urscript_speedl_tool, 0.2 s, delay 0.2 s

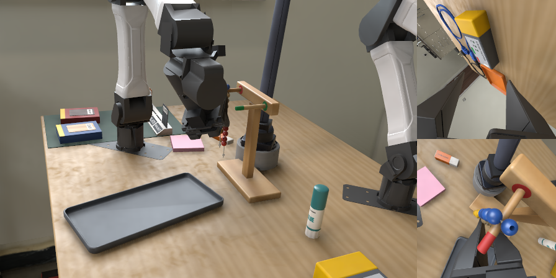R 51 314 788, 44 83 34, 89 -34 -32, 11. L 360 323 483, -53 57 -62, 81 56 -17, 75. Camera 440, 3 41 91, 100 -6 0

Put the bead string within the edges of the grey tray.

speedl(in_tool([-0.007, 0.013, -0.050, -0.04, -0.15, -0.10]), a=5) # right
rq_move(227) # right
speedl(in_tool([0.000, 0.000, 0.000, 0.00, 0.00, 0.00]), a=5) # left
rq_move(0) # left
